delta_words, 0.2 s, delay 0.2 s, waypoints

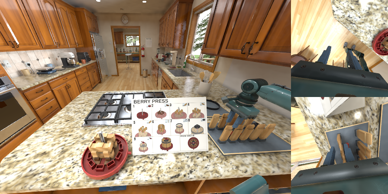R 456 364 384, -1 100 0, -6 -1 100, 29. L -512 255 106, -1 100 -2, 89 2 45, 52. Base. Camera 526, 0 48 88, 100 0 0

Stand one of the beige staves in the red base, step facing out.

R down 31 away 3 cw 1 tipright 1 L right 0 B500500500
